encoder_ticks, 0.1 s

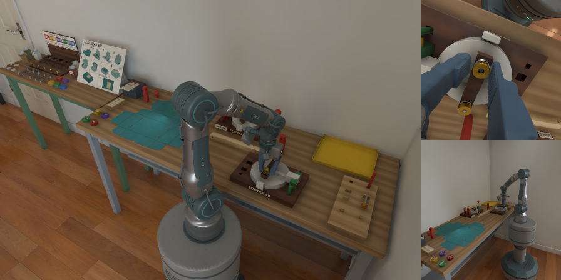R joints 17 -7 133 3 55 -29, 331 -82 105, -1 5 -100, -17 98 5, 33. Torso joints 62. Base. Camera -508 -497 987, 60 50 -62, 63 -78 -2
2243,1972,3565,2082,2670,1722,33,62,0,0,2048

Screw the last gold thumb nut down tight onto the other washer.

2250,1972,3565,2074,2686,1391,33,62,0,0,2048
